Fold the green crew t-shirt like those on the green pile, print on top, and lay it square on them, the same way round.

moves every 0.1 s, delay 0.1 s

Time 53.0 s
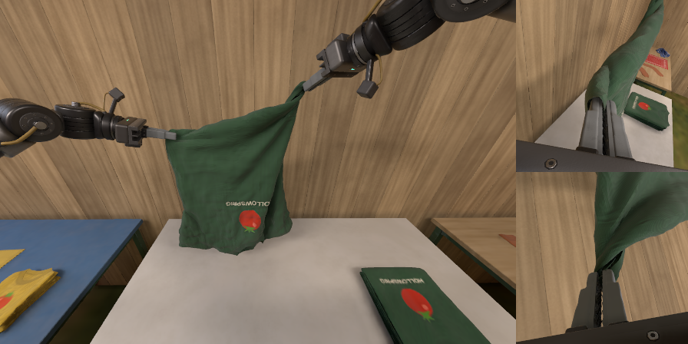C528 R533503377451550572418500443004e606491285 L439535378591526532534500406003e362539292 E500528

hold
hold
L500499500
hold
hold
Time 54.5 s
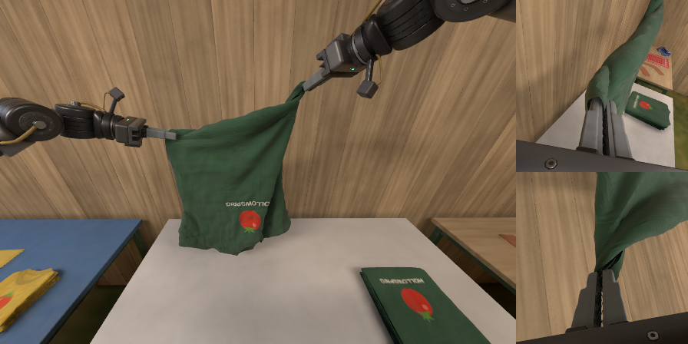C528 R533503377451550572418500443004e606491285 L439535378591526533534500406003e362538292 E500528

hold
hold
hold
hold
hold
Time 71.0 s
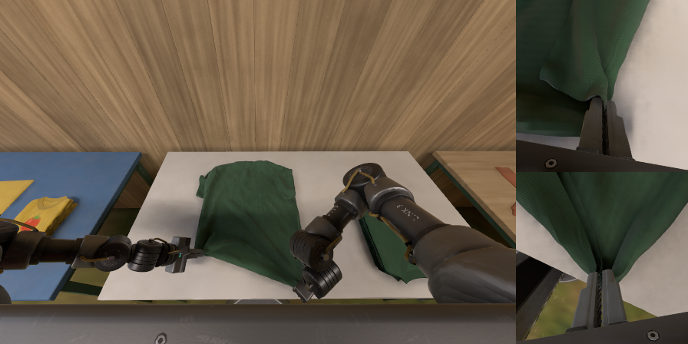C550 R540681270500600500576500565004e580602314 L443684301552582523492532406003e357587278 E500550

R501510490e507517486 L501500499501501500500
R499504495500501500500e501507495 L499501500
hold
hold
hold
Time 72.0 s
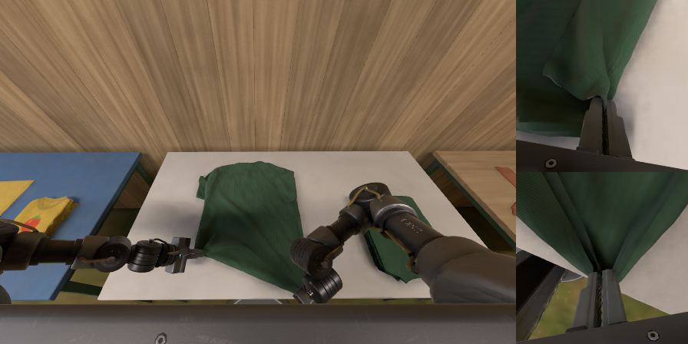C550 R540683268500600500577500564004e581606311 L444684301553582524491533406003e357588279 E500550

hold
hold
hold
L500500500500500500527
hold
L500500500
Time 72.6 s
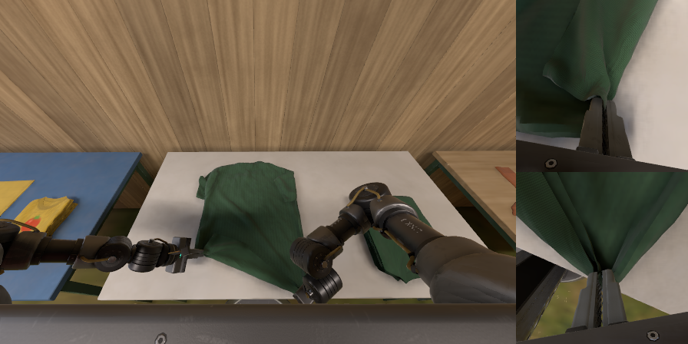C550 R540683268500600500577500564004e581606311 L444684301553582524491533406008e357588279 E500550

hold
hold
hold
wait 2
L495493498
L489486496500500500505
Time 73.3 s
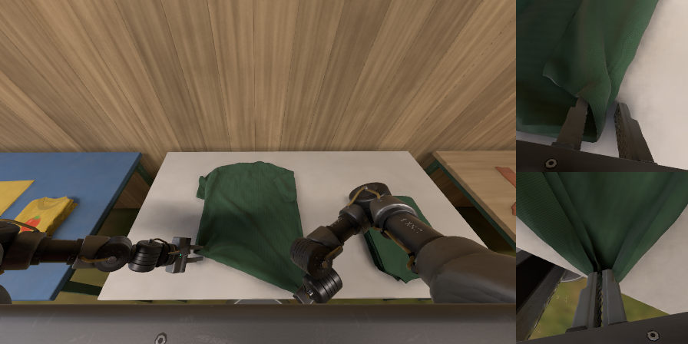C550 R540683268500600500577500564004e581606311 L443683301553582524491533406030e356587278 E500550

L482478494
L478473492499499500507
L482476494498495501500
L489483497496490502500
L495490500494486502500
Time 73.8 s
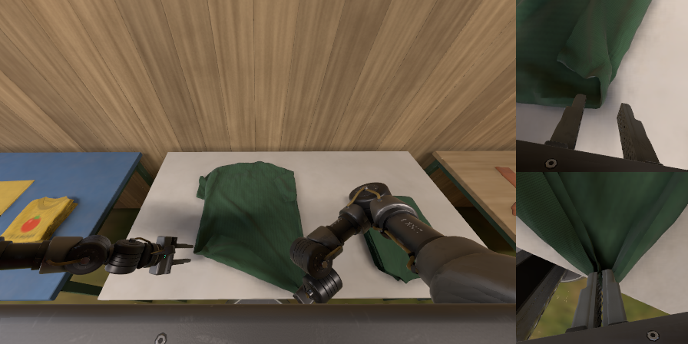C550 R540683268500600500577500564004e581606311 L435672298550583525497531405037e349577271 E500550

L498494501493483502500
L499496501492482503500
L500497501492482503500
L500496502493482503500e506499516
L500497502493483503500e507499518
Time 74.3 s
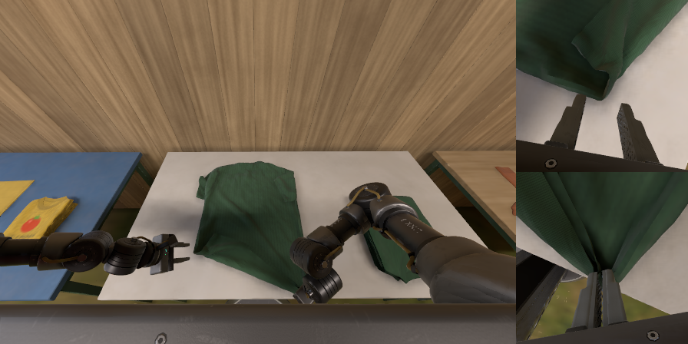C550 R540683268500600500577500564004e581606311 L434670298538588527525519405037e350577274 E500550

L501497502492483503500
L501498502492482503500
L502498503492482503500
L503498503492482503500
L504498505492482503500
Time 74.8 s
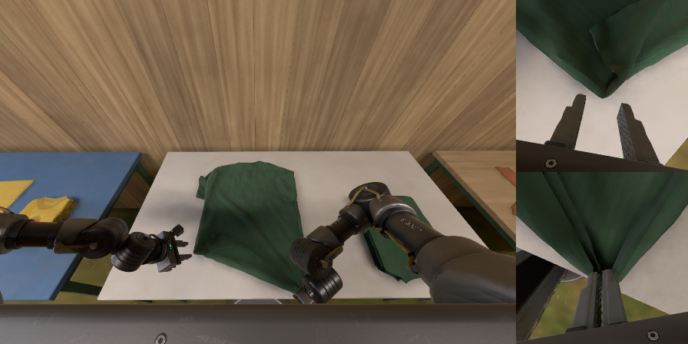C550 R540683268500600500577500564004e581606311 L434669300525593525552508415037e357576286 E500550

L505499505493482503500
L506499506493482503500
L507498506492482503503
L508499507492482503500
L509499508492482503500
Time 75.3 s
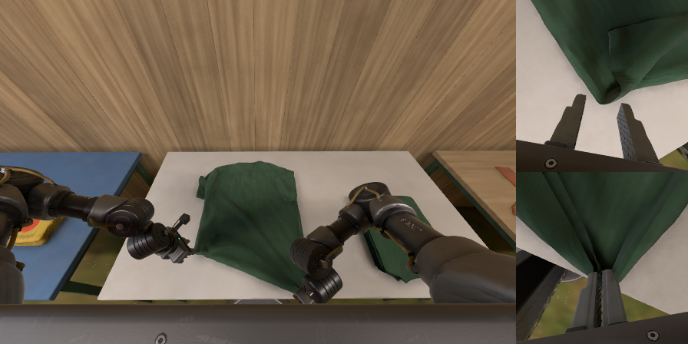C550 R540683268500600500577500564004e581606311 L438668303514597519575502434040e371573305 E500550

L511500509492482503500e539488535
L512499511492482503500
L514499512492482503500
L516499513492482503500
L518499514493482503500
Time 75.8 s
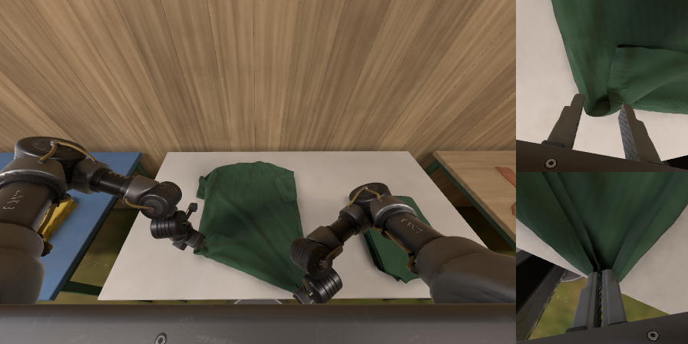C550 R540684268500600500577500564004e581606311 L444668308505600508592499460040e389568319 E500550

L519500515493483503500
L517500514494485503500
L513500510495489502500
L508499505
L503500502499498500500
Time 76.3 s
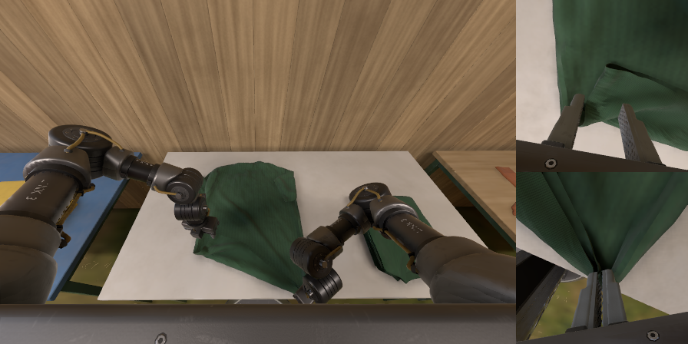C550 R540684268500600500577500564004e581606311 L451668314500600500598500481040e400567325 E500550

L500500500
hold
hold
L501506502500504500500
L502513504500507500500
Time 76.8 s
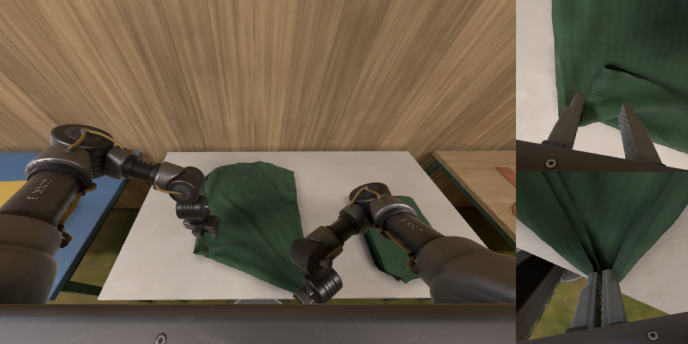C550 R540684268500600500577500564004e581606311 L451668314500600500598500480040e400567325 E500550

L502521506500512500500
L502526507501515500500e507515499
L502530505501514500500e506518498
L501530502500510500500e506519497
L501526500500506500500e504517497
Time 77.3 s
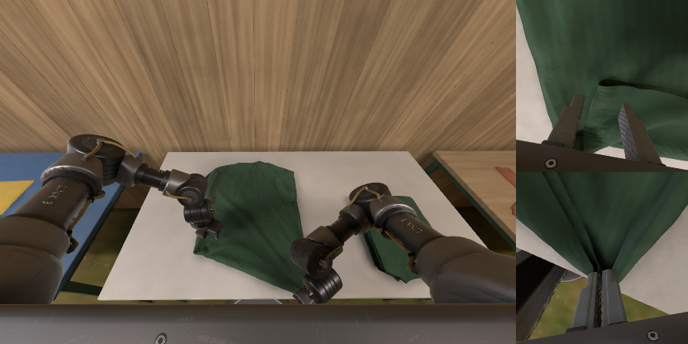C550 R540684268500600500577500564004e581606311 L452682317500600500592500460040e403576324 E500550

L500518500
L500510500
hold
hold
hold
L500500500500500500490
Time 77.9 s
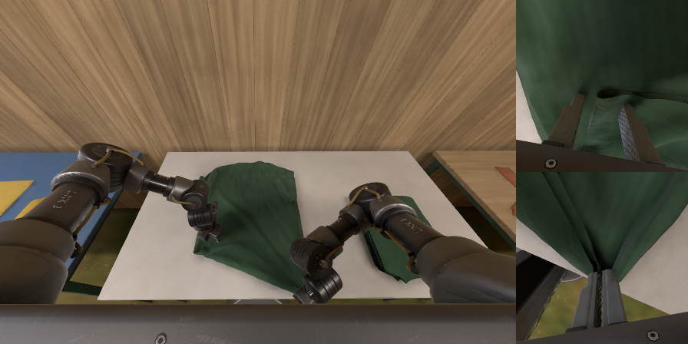C550 R540683268500600500577500564004e581606311 L452686317500600500591500458040e404579323 E500550

L500500500500500500490
L500500500500500500490
L500500500500500500497
L500500500500500500484
hold
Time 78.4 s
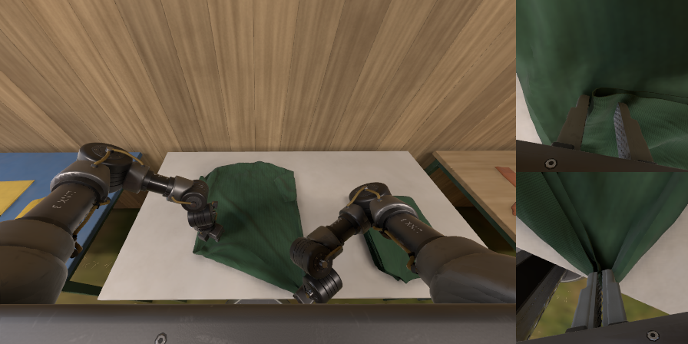C550 R540683268500600500577500564004e581606311 L452686317500600500591500458015e404579323 E500550

hold
L499500500500500500497
hold
hold
hold
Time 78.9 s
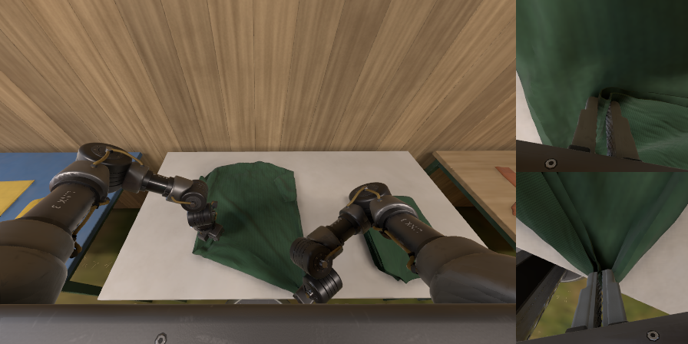C550 R540683268500600500577500564004e581606311 L452686317500600500591500458011e404579323 E500550

L501500499500500500494
L501500499500500500494
L500500500
hold
hold
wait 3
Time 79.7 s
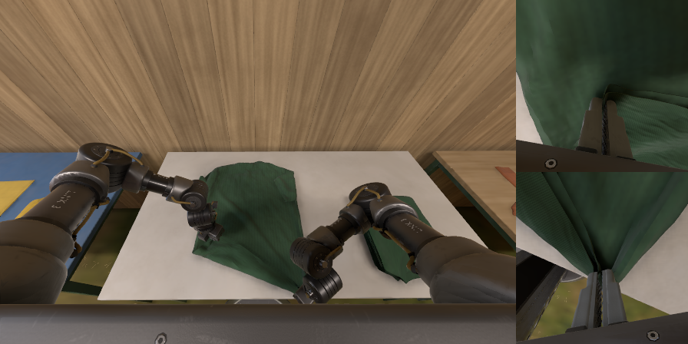C550 R540683268500600500577500564004e581606311 L452686317500600500591500458004e404579323 E500550

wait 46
L500501500
hold
hold
hold
L499494500500499500500
L498486499500498500500
L497476497500496500500
L495469494500496500500
L493467490502494500500
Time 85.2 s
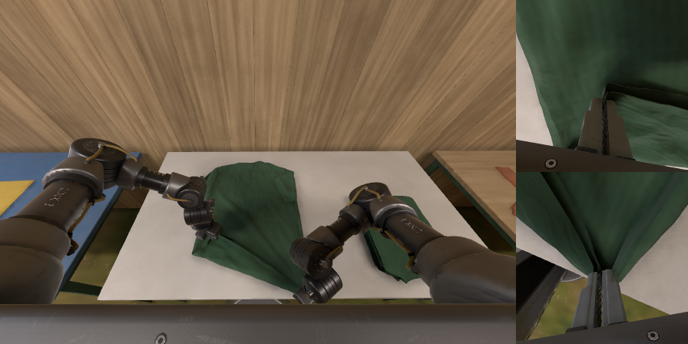C550 R540683268500600500577500564004e581606311 L451678315500600500592500462003e401573324 E500550

L491470486503493499500
L489475481505493499500
L487480477506493498500e488490496
L486485473506494498500
L487489471505494498500
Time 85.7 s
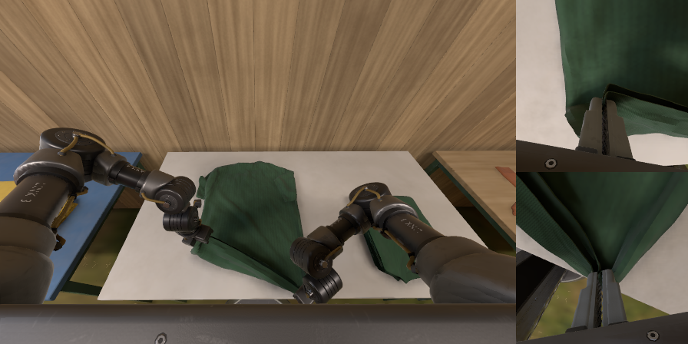C550 R540683268500600500577500564004e581606311 L445666306503600509596500473003e394567322 E500550

L489494475504495499500
L491497481503496500500
L495499490
hold
hold
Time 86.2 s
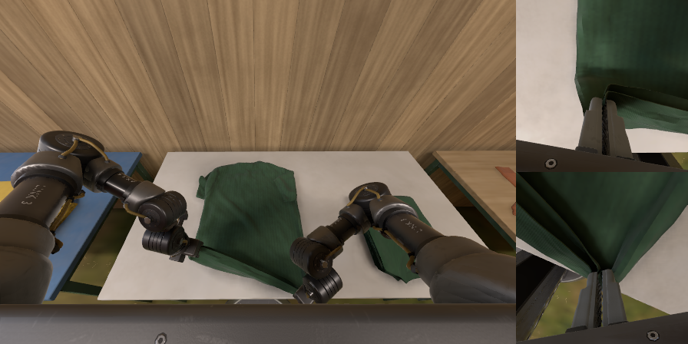C550 R540683268500600500577500564004e581606311 L442664298503599513598500478003e393569322 E500550

hold
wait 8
L498501495501500498500
L497502490502499496500
L494504483502499493500
L493506478503498490500
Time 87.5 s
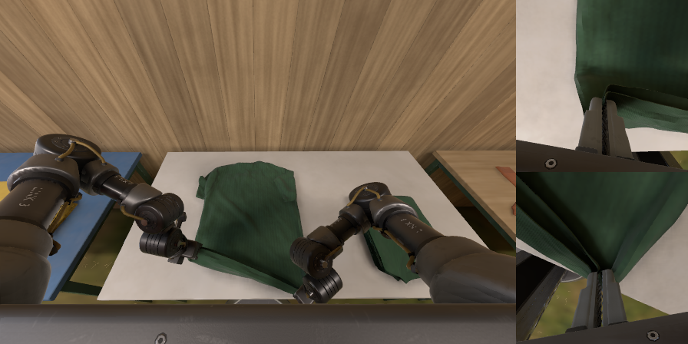C550 R540683268500600500577500564004e581606311 L441665295506599515598497479003e387572317 E500550

L493508475503498489500
L493509475504498489500
L495509476504498488500
L494509478504498488500
L494511480505498489500
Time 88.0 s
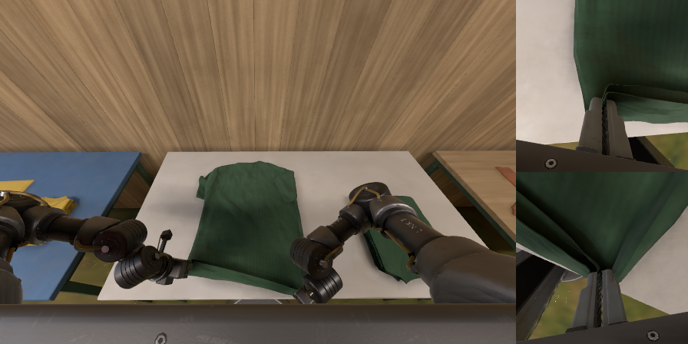C550 R540683268500600500577500564004e581606311 L438669283524595520596479482003e356586277 E500550

L494512482506498491500
L495514483506497492500
L495517484505497493500
L496519485505498493500
L497519485505498493500
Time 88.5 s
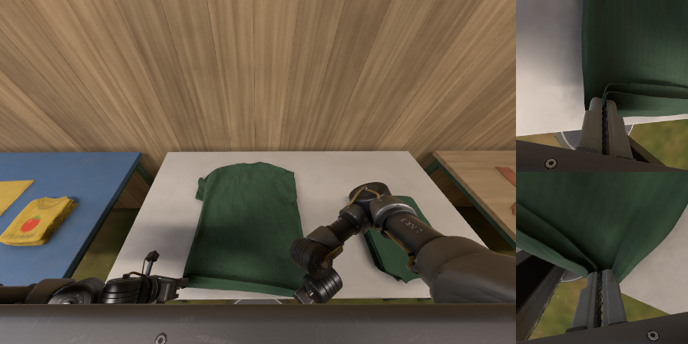C550 R540683268500600500577500564004e581606311 L436676274536589528593468483003e349589252 E500550

L499517488504498494500
L500513491503498496500e502507494
L500507496
hold
hold
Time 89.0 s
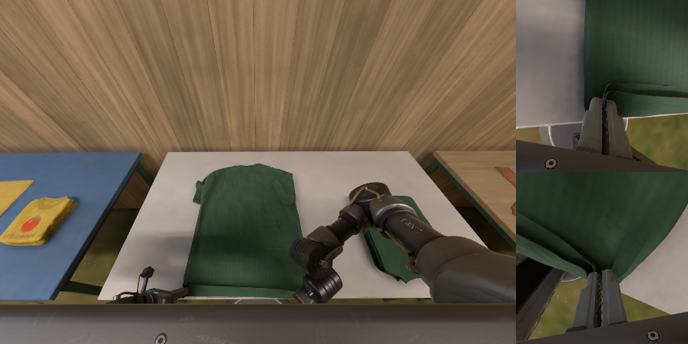C550 R540683268500600500577500564004e581606311 L435683270542585533591462484003e350592249 E500550

hold
hold
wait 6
R501499500 L500497499
R501497501499500500500 L500495499
L500492499
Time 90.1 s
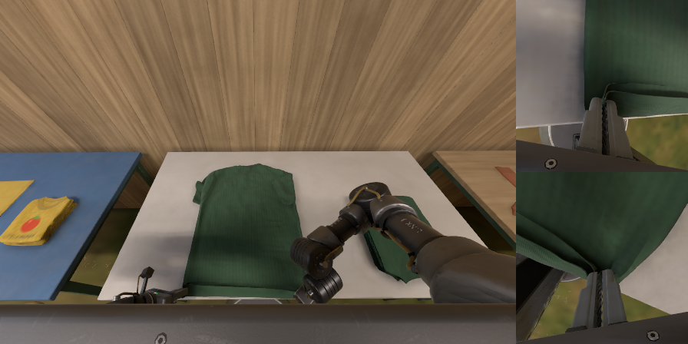C550 R540683268500600500577501564004e581606311 L435682269542585533591462484003e349592248 E500550

L500491499
L500493499
hold
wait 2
R500500500500500500536 L500500500500500500537
hold
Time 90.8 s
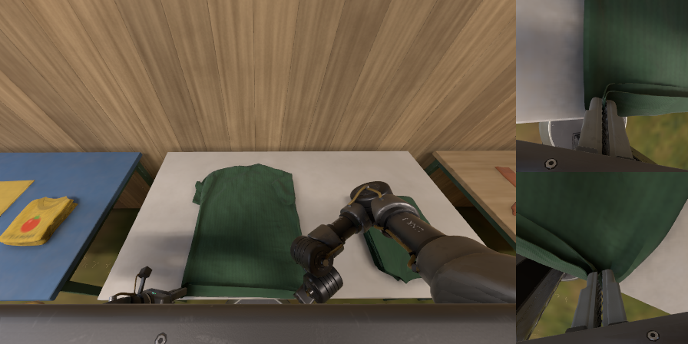C550 R540683268500600499577501564004e582606311 L435680269541585533591462484003e349591248 E500550

hold
hold
hold
hold
hold
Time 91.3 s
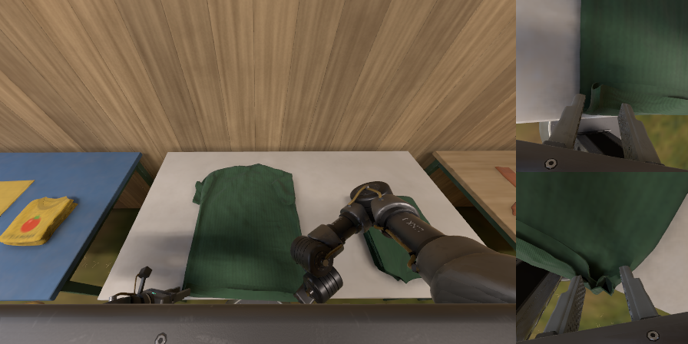C550 R540683268500600499577501564040e582606312 L435680269541585533591462484040e349591248 E500550

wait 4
R500501501
hold
hold
hold
R502493501500497501500e493487509 L496493499499501500500
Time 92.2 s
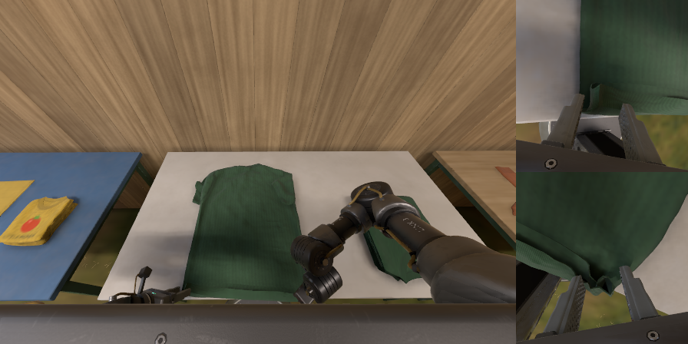C550 R540683268500600499577501564040e582606311 L435680269541585533591462484040e349591248 E500550

R505485502500494501505e480467525 L491486499497501500504
R510475506500490500500e476454532 L485477500495501500500
R515471508500487499500e482453527 L481473502493501500500
R516473509500484500500e500462517 L481474504494501501500
R517479509500482500500e516473509 L483479505496501503500
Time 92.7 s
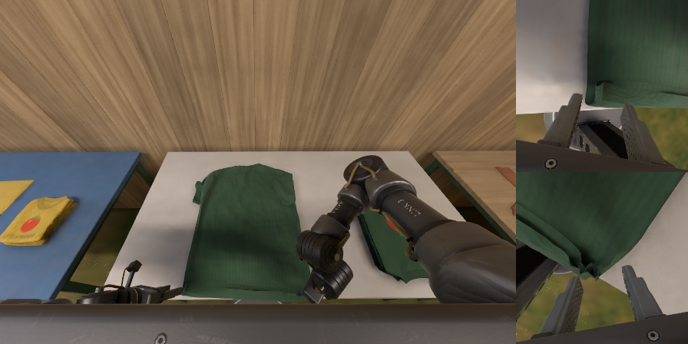C550 R546672271499600500564501577045e576587323 L428669270541587525591461485044e343575248 E500550

R517484510500481500500e527482503 L486484507497501504500
R516487511500481500500e530484500 L486486511497500505500
R515489512500481500500e532484499 L486488516497500505500
R515489513500482500500e531481498 L486489518497500505500
R515491513500482500500e532482496 L488491521498500504500
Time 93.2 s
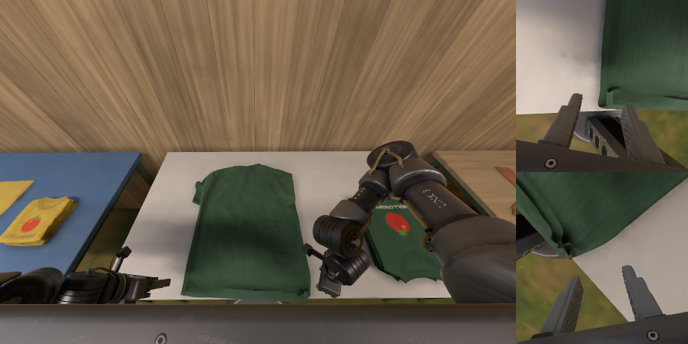C550 R554664277499600499533501594045e590578323 L420661277534592520594468487044e341566249 E500550

R515492513500482500500 L490492523498500505500
R515494513500481500500 L491494525497500505500
R515495514500482500500 L493495527497500505500
R512498513500485500500 L494498524498500504500
R509499510500489500500 L497499518499500503500
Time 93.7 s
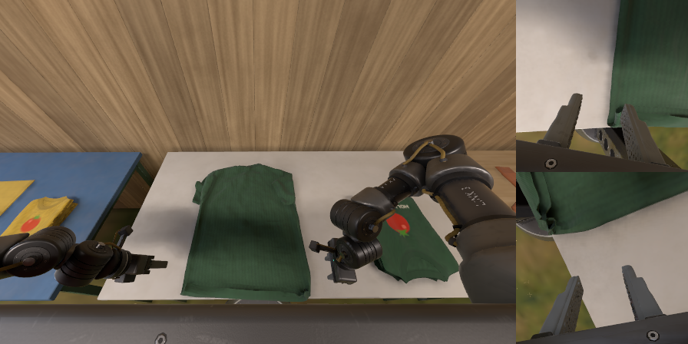C550 R560662283500600499506501600045e607571318 L416659288527595518596474488044e342567257 E500550

L498500509
R502500501501498500500
R500500500
R500500500500500500500
hold
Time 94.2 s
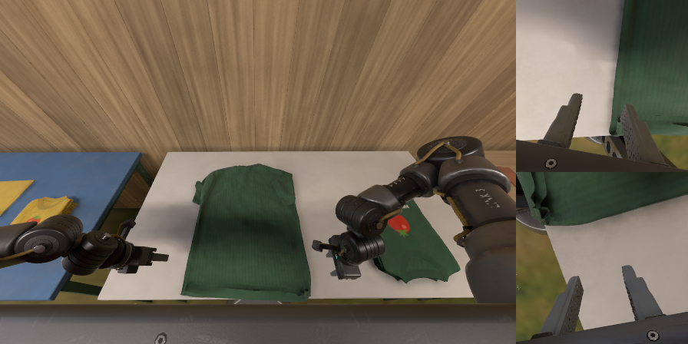C550 R562662284500600500501500600045e610571317 L416659291526595517596475488044e343567260 E500550

hold
E500505
E500515
L500500500 E500523
E500521
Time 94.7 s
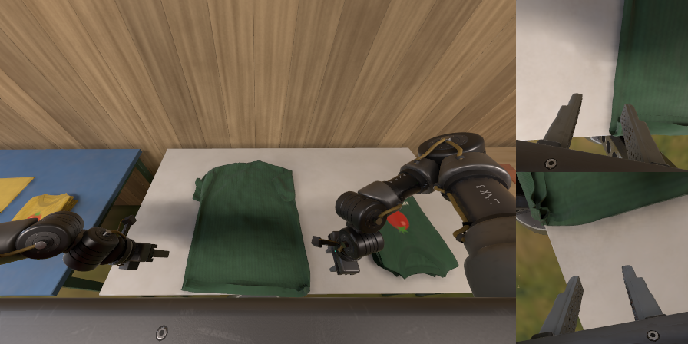C552 R562661285500600499501501600045e610570318 L416658291526595517596475488044e343567260 E500552

hold
hold
hold
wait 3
R497501499500496500497
R494502498500492500500
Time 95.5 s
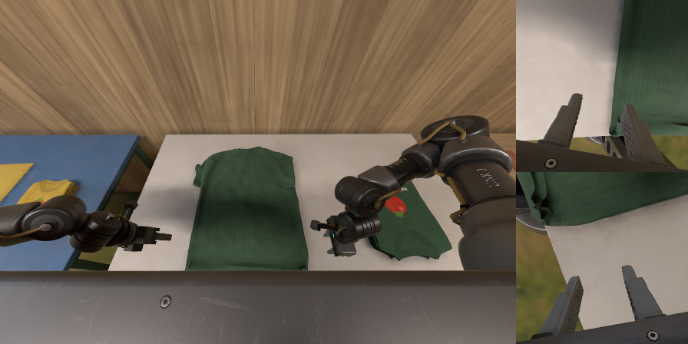C555 R562660286500600499501501600045e609569319 L416657292526595517596475488044e343566261 E500555

R491504498500487500500
R488505498500484500488
R487506497500482500500
R487506497500481500494
R487506497501481500500
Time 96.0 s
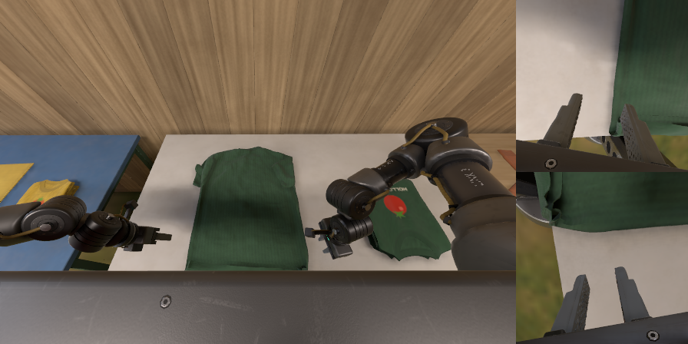C555 R557663285500600499476501597025e601574322 L416657292526595517596476488044e343566261 E500555

R487507497501481500494
R488507496500481500500
R489507497500482500493
R489507497500482500500e485507503
R489508496500481500497e485508502
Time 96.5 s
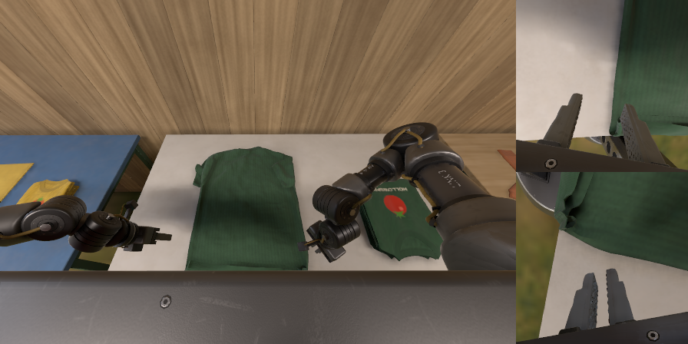C555 R550666283500600500446500584011e592579323 L416657292526595517596475488044e343566261 E500555

R490508496500481500500e486509501
R490508496501482500494e487511501
R490508497501482501500e489510499
R490509497500481500500
R491509496500481500500
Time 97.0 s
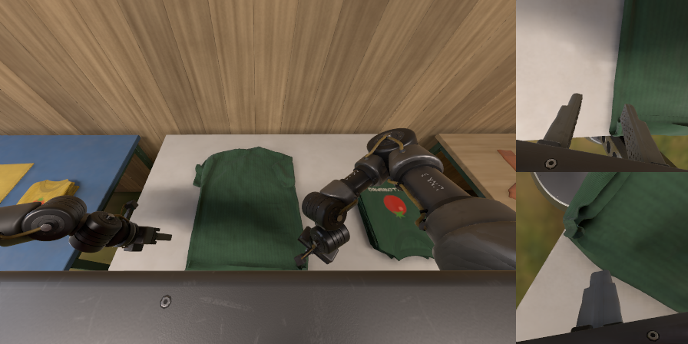C555 R545671282500600500421500562000e586584323 L416658292526595517596475488044e343566261 E500555

R491509495500481500500
R491509496500481500500
R491510496500482500500
R492511496500482500500
R493511495500482500500
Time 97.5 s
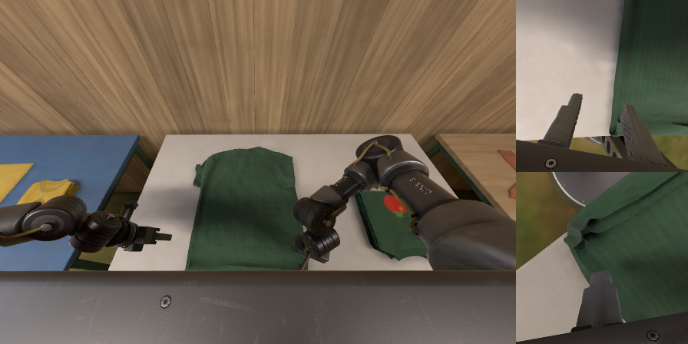C555 R540676279500600500406500533000e580589322 L416658292526595517596475488044e343566261 E500555

R493511496500481500500
R493510495500482501500
R494509497500485501500
R496507497500489500500
hold
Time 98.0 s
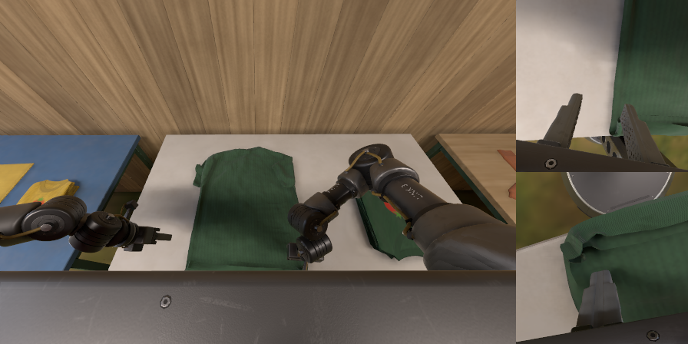C555 R537681278500600500400500504000e578594320 L416658292526595517596475488044e343566261 E500555

R499501499501498500500
R500500500
hold
hold
R502503500
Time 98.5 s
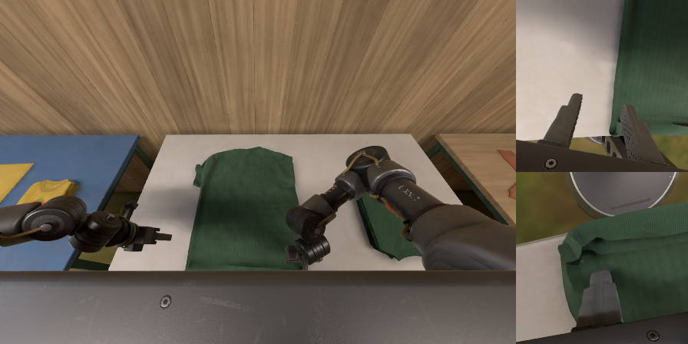C555 R537681277500600501400500500000e577594320 L416658292526595517596475488044e343566261 E500555

R504506499
R505509496
R506509492
R504507488
R502503485
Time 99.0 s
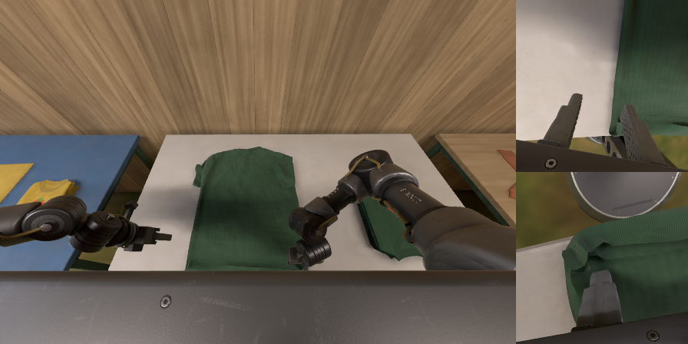C555 R539685275500600500400500501000e580598317 L416658292526595517596475488044e343566261 E500555

R499501483
R499500483
R500500482e485508498
R501500482e484508498
R500500483e481508497
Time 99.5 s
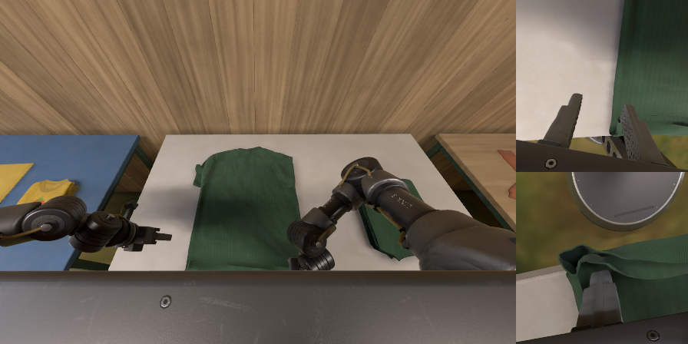C555 R539685267500600500400500501000e573603315 L416658292526595517596475488044e343566261 E500555

R500500483e477505498
R500500486e477502500
R500500490e481500501
R500500494e489500502
Re495499502
